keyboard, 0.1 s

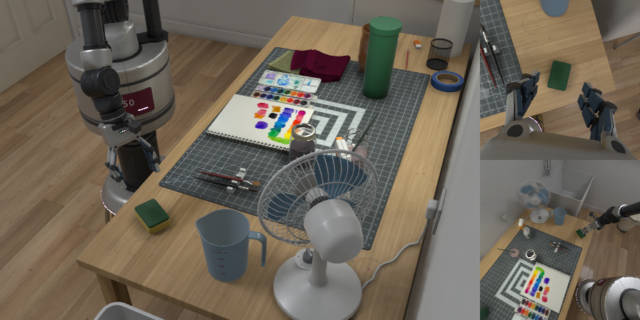R -303 880 1012, 24 93 -27, -81 4 -59, 86. Camera 1032, -2 64 77, 100 4 0

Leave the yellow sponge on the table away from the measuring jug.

esc
